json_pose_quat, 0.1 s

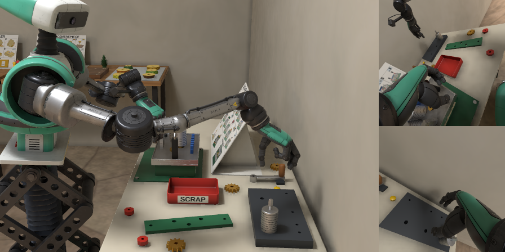R 705 -297 179, 0 1 -100, 96 -29 0, 65, tips 15 6 125, 24 87 126, 6 87 126, -10 40 66, -22 39 60. L 356 15 172, 0 0 -100, -69 72 0, 33, tips 15 -23 125, 23 -71 125, 6 -71 125, -10 -40 66, -21 -39 60. Base. Camera 243 -1381 692, 17 93 -33, 98 -18 0
{"right": {"position": [0.705, -0.297, 0.179], "rotation": [0.005, -0.804, -0.595, -0.003], "gripper": 0.065, "thumb": [0.015, 0.006, 0.125], "index": [0.024, 0.087, 0.126], "middle": [0.006, 0.087, 0.126], "ring": [-0.010, 0.040, 0.066], "little": [-0.022, 0.039, 0.060]}, "left": {"position": [0.356, 0.015, 0.172], "rotation": [0.001, 0.372, -0.928, -0.002], "gripper": 0.033, "thumb": [0.015, -0.023, 0.125], "index": [0.023, -0.071, 0.125], "middle": [0.006, -0.071, 0.125], "ring": [-0.010, -0.040, 0.066], "little": [-0.021, -0.039, 0.060]}, "base": [0.000, 0.000, 0.000]}

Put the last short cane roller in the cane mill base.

{"right": {"gripper": 0.066, "thumb": [0.015, 0.007, 0.125], "little": [-0.021, 0.040, 0.059]}, "left": {"position": [0.357, 0.014, 0.172], "ring": [-0.010, -0.041, 0.066], "little": [-0.021, -0.040, 0.059]}, "base": [0.011, 0.015, -0.103]}
